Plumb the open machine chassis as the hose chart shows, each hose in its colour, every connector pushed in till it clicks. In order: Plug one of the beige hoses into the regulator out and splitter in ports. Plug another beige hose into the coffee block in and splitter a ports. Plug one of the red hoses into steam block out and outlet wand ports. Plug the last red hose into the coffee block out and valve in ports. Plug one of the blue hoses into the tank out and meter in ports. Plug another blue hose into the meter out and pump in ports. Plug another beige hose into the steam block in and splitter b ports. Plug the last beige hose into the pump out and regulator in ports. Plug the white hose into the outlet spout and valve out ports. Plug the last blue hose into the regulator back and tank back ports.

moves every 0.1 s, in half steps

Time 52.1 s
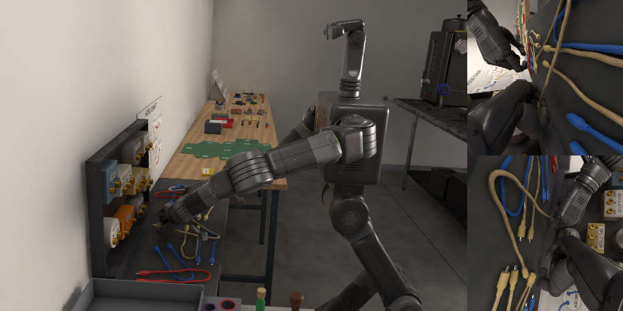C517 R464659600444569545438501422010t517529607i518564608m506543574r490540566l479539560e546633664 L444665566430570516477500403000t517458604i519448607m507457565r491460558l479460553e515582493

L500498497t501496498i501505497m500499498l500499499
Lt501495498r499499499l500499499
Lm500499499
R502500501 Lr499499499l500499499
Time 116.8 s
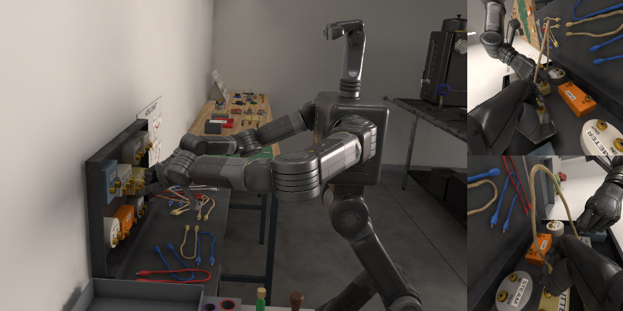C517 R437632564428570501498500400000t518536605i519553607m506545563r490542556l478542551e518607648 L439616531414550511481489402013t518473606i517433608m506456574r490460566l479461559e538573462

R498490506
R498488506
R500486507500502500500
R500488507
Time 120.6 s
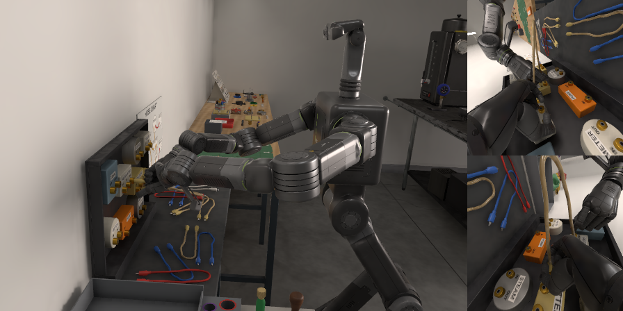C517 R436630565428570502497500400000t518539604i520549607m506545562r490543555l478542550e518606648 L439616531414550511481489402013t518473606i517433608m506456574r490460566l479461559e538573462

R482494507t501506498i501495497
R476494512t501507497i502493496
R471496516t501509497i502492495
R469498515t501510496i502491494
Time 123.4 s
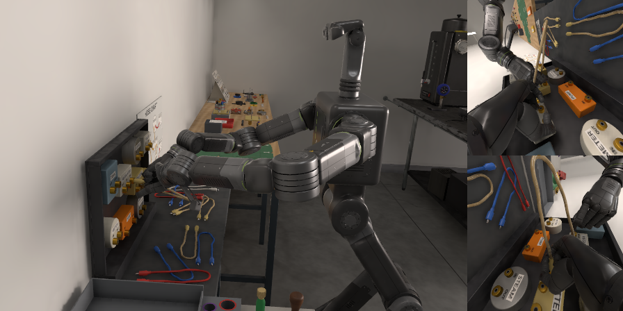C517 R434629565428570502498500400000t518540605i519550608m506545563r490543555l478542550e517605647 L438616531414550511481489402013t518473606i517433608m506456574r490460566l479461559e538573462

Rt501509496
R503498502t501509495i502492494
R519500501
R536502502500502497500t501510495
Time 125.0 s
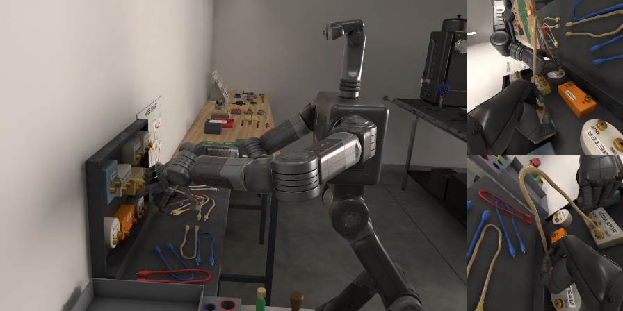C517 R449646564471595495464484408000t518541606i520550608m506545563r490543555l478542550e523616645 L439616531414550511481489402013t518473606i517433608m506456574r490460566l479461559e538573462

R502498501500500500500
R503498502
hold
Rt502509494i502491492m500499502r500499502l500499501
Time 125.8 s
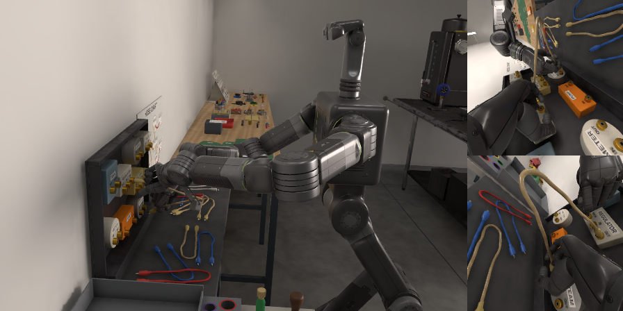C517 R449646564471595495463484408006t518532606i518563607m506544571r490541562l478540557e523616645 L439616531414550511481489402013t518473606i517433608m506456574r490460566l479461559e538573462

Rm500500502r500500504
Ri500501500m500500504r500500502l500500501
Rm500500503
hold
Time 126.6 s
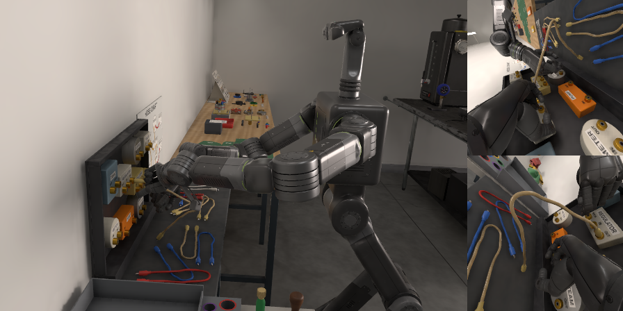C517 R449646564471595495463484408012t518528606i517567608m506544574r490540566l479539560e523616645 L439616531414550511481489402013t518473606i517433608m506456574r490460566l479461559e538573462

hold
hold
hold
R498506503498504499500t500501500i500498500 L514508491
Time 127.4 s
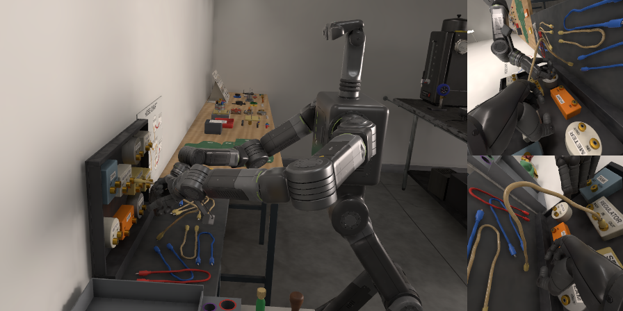C517 R447650564475597495453483413007t518531605i518563607m506543573r490540565l479539559e524617643 L448624524413550507485489402013t518473606i517433608m506456574r490460566l479461559e546575457

R496512505493522490500t500498501i500502501m500500501r500500501l500500501 L568554486500486503500
R498508503495516494500 L550540497500490500500
R500504503496510495500t500497501m500500502l500500501 L531522505500494500500
R500502503497506498500 L519512514
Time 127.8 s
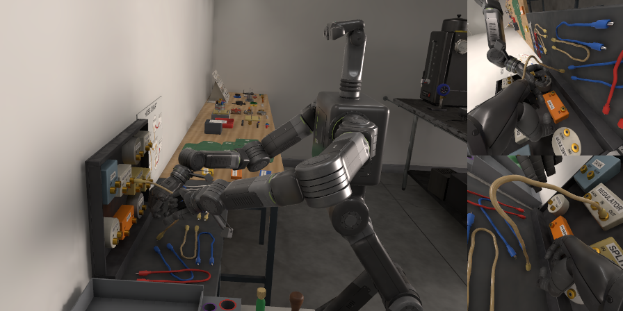C517 R447652565480598494444483419009t518530606i518564607m506543574r490540566l479539560e525619642 L457632523413549502492490401013t518473606i517433608m506456574r490460566l479461559e551572455

R500502503497506498500e501502498 L518512513500498500500e476448512
R502502501498506499500e501502496 L520510507500496500500e475444514
R502500501498506499500 L519508501e483454512
R502500501497506498500 L520512503500496500500e488474509
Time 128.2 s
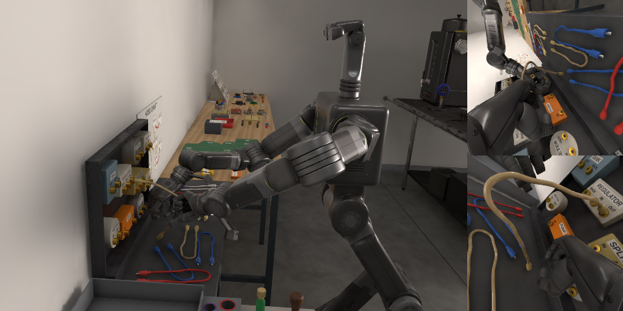C517 R447653565481598493440482422009t518529606i518564607m506543574r490540566l479539560e525619641 L460635524413549501494490401013t518473606i517433608m506456574r490460566l479461559e547562457

R502500501497506498500 L519514504500496500500e488484509
R499500502497508498500 L524516511499494502500e490492507
R499508502495514494500 L541532525500490503500e482504511
R499514502492520491500 L556546539500488503500e475520514
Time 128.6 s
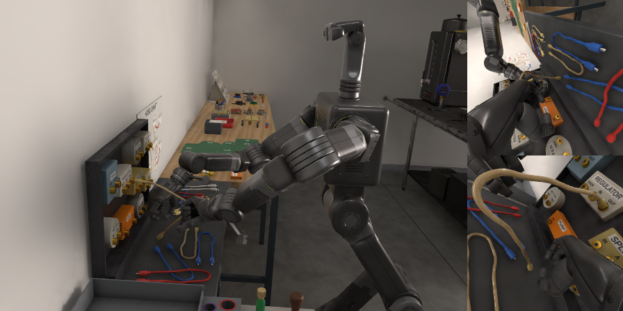C517 R447654564484598491433482428009t518529606i518564607m506543574r490540566l479539560e526620640 L467640527412548496499491400013t518473606i517433608m506456574r490460566l479461559e544560459

R500514500490522493500 L561548548499488502500e469530515
R501516498490520493500 L557542550499490502500e474542515
R502514494494514495500 L547532545e480542513
R505514494495510496500 L532522534500498500500e490536507
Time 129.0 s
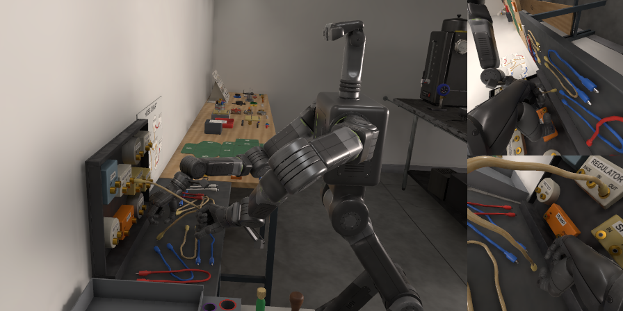C517 R447658563487598487424482438009t518529606i518564607m506543574r490540566l479539560e528623638 L477648536412547491505490401013t518473606i517433608m506456574r490460566l479461559e538567462

R504506495 L516508519e500522500
Le500508500
hold
hold
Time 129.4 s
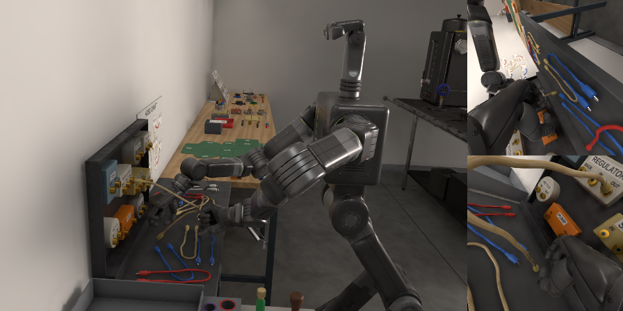C517 R447659563487598487423482439009t518529606i518564607m506543574r490540566l479539560e529623637 L478650537412547491506490401013t518473606i517433608m506456574r490460566l479461559e538570463

R500510507494496501500
R498522509490492503500
R502524504487488500500
R508516493487488500500
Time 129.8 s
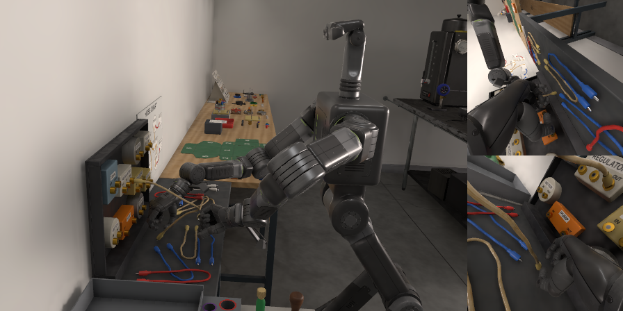C517 R447663563488597479427477436009t518529606i518564607m506543574r490540566l479539560e530624638 L478649537412547491505490401013t518473606i517433608m506456574r490460566l479461559e538570463

R509510492487490500500
R509508492490492500500
R508506493
R509504492497498500500
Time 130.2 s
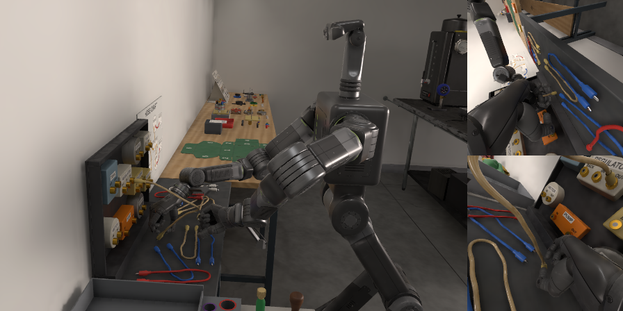C517 R448665560489596474430474434009t518529606i518565607m506543574r490540566l479539560e531625639 L478649537412547491505490401013t518473606i517433608m506456574r490460566l479461559e538570463

R506502495499498502500
hold
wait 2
Rt500505500i500495500
hold
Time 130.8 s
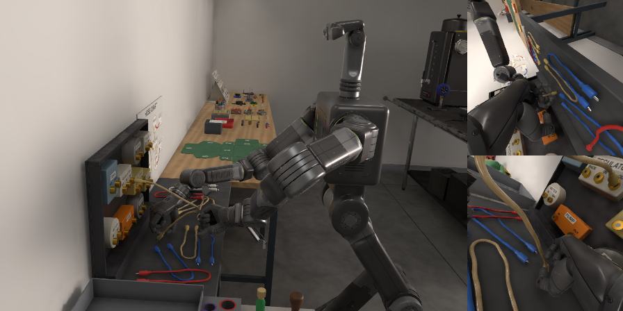C517 R448665560488596473431473433008t518530606i518563608m506543574r490540566l479539560e531625638 L478649537412547491505490401013t518473606i517433608m506456574r490460566l479461559e538570463

Ri500495500
Ri501495500
Rt500501500i501495500
Rt500502500i501495500
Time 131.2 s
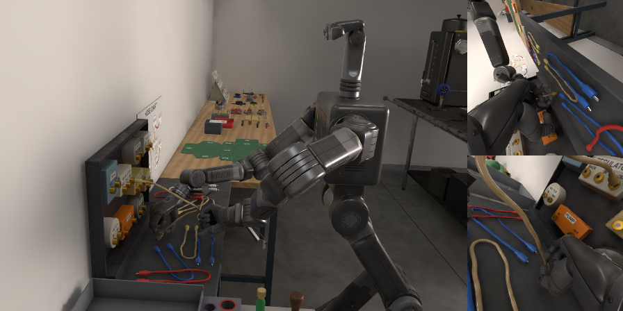C517 R448665560488596473431473433001t518535606i519557608m506543574r490540566l479539560e531625638 L478649537412547491505490401013t518473606i517433608m506456574r490460566l479461559e538570463

Rt500503500i500495500
Rt500502498i500498498m500500499
Rt501509495i502491494m500500497r500500498l500500498
Rt502515491i503486490r500500497l501500497
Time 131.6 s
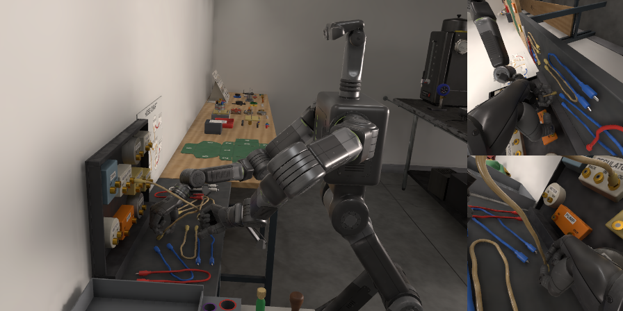C517 R448665560488596473431473433000t518536606i519555608m506543573r490540565l479539559e531625638 L478649537412547491505490401013t518473606i517433608m506456574r490460566l479461559e538570463

Rt502515492i503485491m500500497r500500497
Ri502486491m500500497r500500497l501501497
Rm500500497r500500497
Rm500500497r500500497l500500498
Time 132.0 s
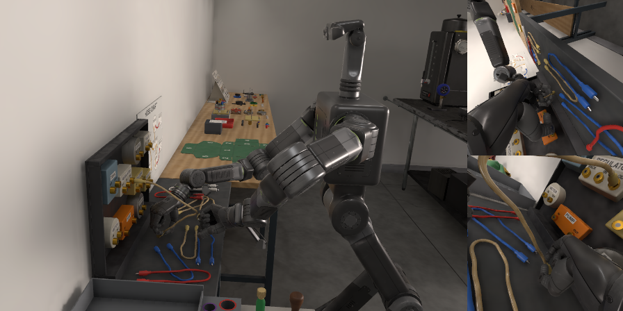C517 R448665560488596473431473433000t518537605i519554607m506543569r490540561l479540555e531625638 L478649537412547491505490401013t518473606i517433608m506456574r490460566l479461559e538570463

Rm500500497r500500497l500500498
hold
Rm500500497r500501497l500501498
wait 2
Rm500501498r500501499l500501499
hold
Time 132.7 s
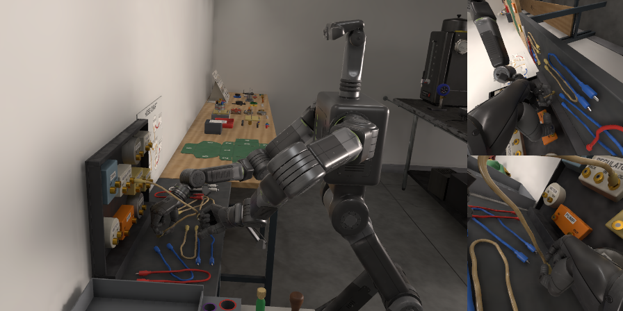C517 R448665560488596473431473433000t518537605i519554607m506544563r490542557l478541552e531625638 L478649537412547491505490401013t518473606i517433608m506456574r490460566l479461559e538570463

Le510512493
Rr499501499 Le525528483
Le535542479
Le541546478
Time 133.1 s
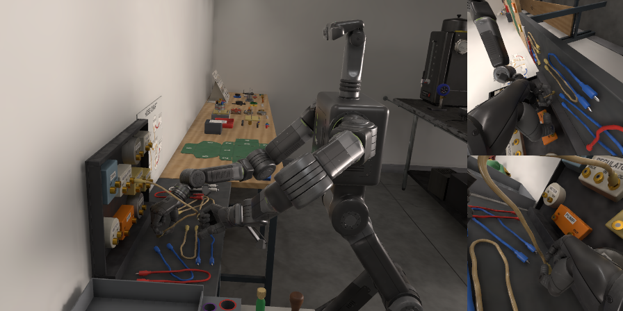C517 R448665560488596473431473433000t518537605i519554607m506545563r490542556l478542551e531625638 L478650537412547490506490401013t518473606i517433608m506456574r490460566l479461559e542574460

Le537544483
Le536540485
Le534540488
Le534536488
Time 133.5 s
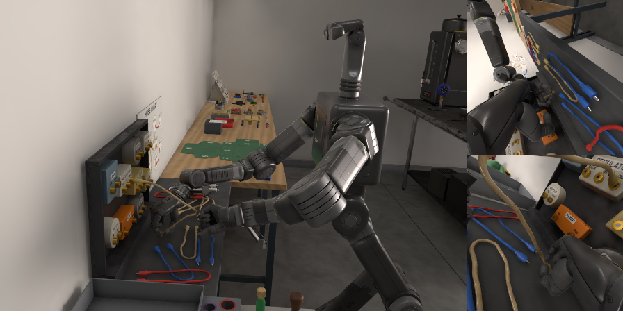C517 R448666560489596473431473433000t518537605i519554607m506545563r490542556l478542551e531625638 L478650537412547491505490401013t518473606i517433608m506456574r490460566l479461559e549583457

Le532538494
Le531536495
Le527534497
Le527534497
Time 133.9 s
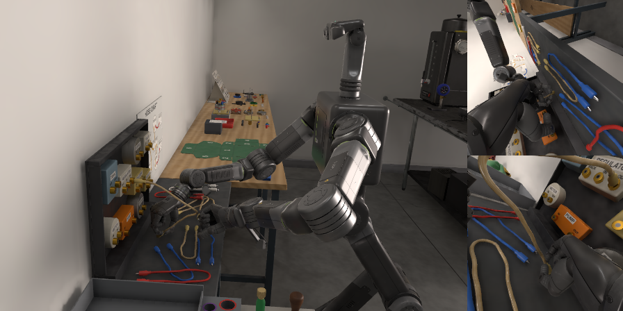C517 R448666560489596473431473433000t518537605i519554607m506545563r490542556l478542551e531625638 L478650537412547491505490401013t518473606i517433608m506456574r490460566l479461559e555590456

Le527534500
Le529534501
Le528534503
Le526536505
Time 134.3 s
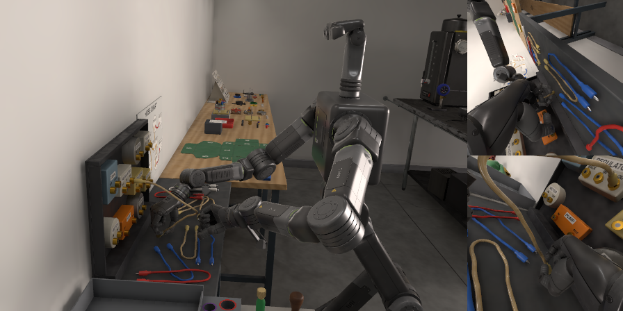C517 R448665560488596473431473433000t518537605i519554607m506545563r490542556l478542551e531625638 L478650537412547491505490401013t518473606i517433608m506456574r490460566l479461559e561597456

Le526536505
Le527536507
Le527536510
Le529536511
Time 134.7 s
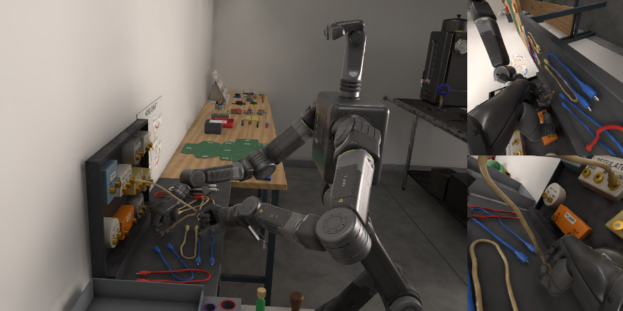C517 R448665560488596473431473433000t518537605i519554607m506545563r490542556l478542551e531625638 L478649537412547491505491401013t518473606i517433608m506456574r490460566l479461559e566605458

Le526536512
hold
hold
hold
hold
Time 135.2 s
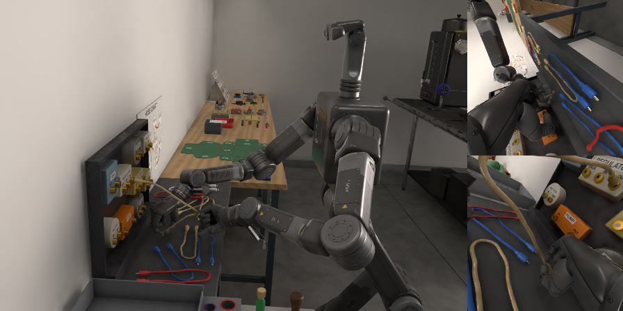C517 R448665560488596473431473433000t518537605i519554607m506545563r490542556l478542551e531625638 L478649537412547491505490401013t518473606i517433608m506456574r490460566l479461559e569609459

hold
hold
R509478502 L494492501
R518458499502498501500 L486484499
R530442493511494506500 L478478499
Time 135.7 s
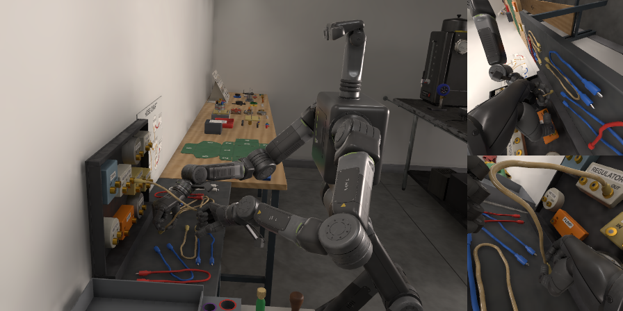C517 R451660560488596474431473432000t518537605i519554607m506545563r490542556l478542551e531626640 L476648537412547491505490401013t518473606i517433608m506456574r490460566l479461559e568608459

R540436487519488511500 L475476497498502499500
R540436487524482515500t502513493i503487492m500501500r500501500 L469472495498504499500
R535442493525480516500t502515492i503486491 L464466495498506499500
R529448504524480518500 L461464496500508500500
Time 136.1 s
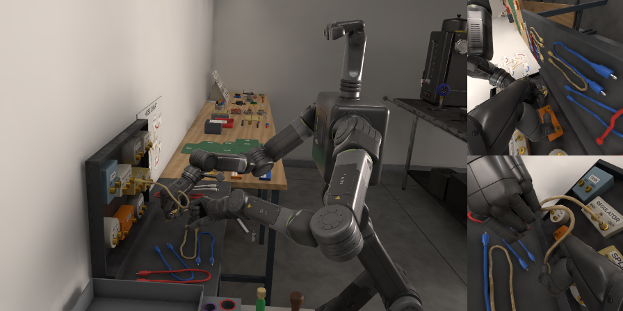C517 R458648558480597489443479421000t518537605i519554607m506545563r490543556l478542551e529623642 L469642536412547493502490401013t518473606i517433608m506456574r490460566l479461559e562603458

R524454515523480519500 L458462496501508498500
R514462528523480519500 L459462495500510497500l500499501
R507470538523480519500 L459460495498510499500
R498476543522480521500 L459460495498510499500
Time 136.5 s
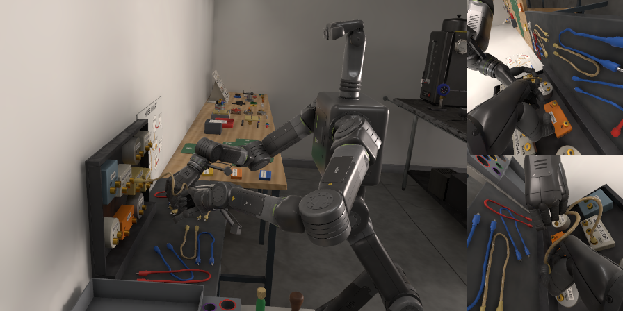C517 R459641564467594500458485411000t518537606i519554607m506545563r490543556l478542551e526620648 L461635534412548499495490401013t518473606i517433608m506456574r490460566l479461560e555594457

R495484544519480521500 L459462495500512497500
R492488544518480523500 L458460493500512497500
R491490546515480524500t501513493i502487492 L458460493500510497500
R485488544515478524500t501508496i502491495r500500499l500500499 L461460496500510497500
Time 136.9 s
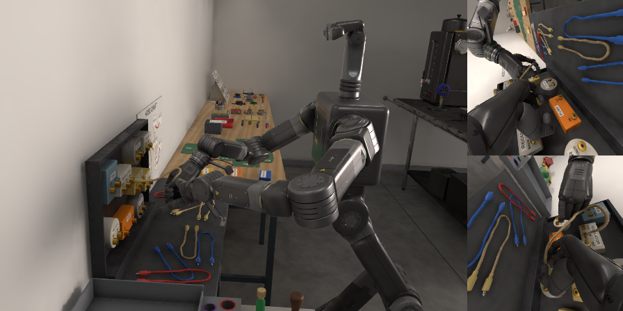C517 R457639573451587505473491404000t518537606i520554608m506545563r490543556l478542551e526617656 L451627533413549506487489401013t518473606i517433608m506456574r490460566l479460560e548584458

R477484535515478524500t501506497i501493496 L461460496500510497500
R474482505514478525500t500506497 L461462496498508499500
R471482476513478527500i498493496 L464464495500506500500l500501499
R468482456511480526500 L469468495500504500500
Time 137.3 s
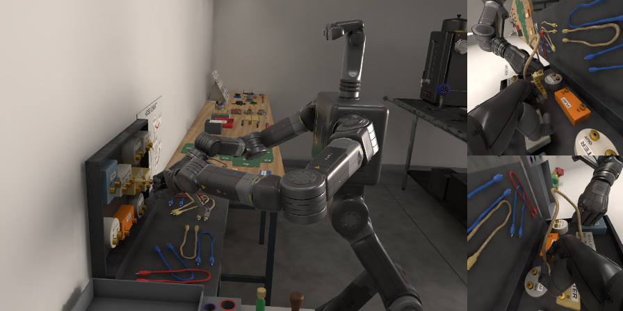C517 R450635573435576505490497401000t517536606i519554608m506545563r490543555l478542550e524613659 L443620532414550510482489402013t518473606i517433608m506456574r490460566l479461560e543584461

R464482448508480523500 L474472495
R460482460505486516500 L480476497
R461484476t501508497 L483480500500500500500
R474490491t501507497
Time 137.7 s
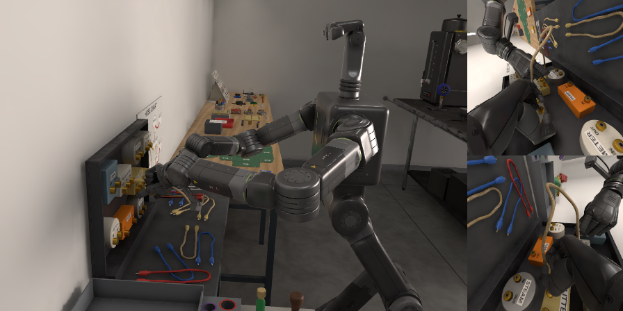C517 R441632565428570502498500400000t517536606i519554608m506545563r490543555l478542550e519609651 L438616531414550511481489402013t518473606i517433608m506456574r490460566l479461559e540584463

L499494502
hold
hold
L503498502
R500494500
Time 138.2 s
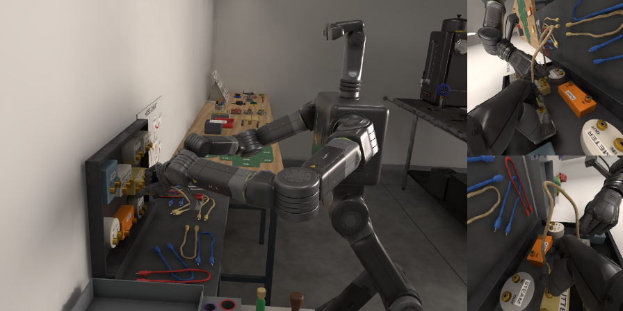C517 R441632565428570502498500400000t517536606i519554608m506545563r490543555l478542550e519608650 L438616531414550511481489402013t518473606i517433608m506456574r490460566l479461559e540584463

R497486498
R497484498
hold
hold
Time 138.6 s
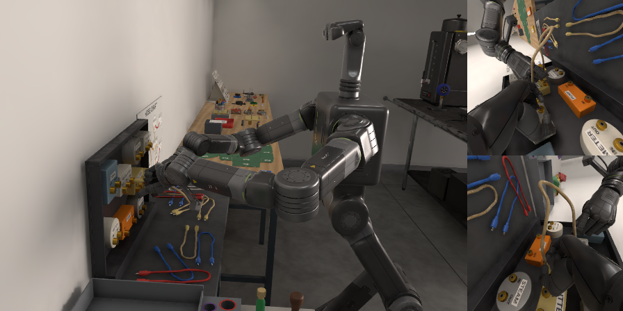C517 R440630564428570502497500400000t517536606i519554608m506545563r490543555l478542550e518607650 L438616531414550511481489402013t518473606i517433608m506456574r490460566l479461559e540584463

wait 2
R502496501
R499496502499500502500
R496496502
R495498504
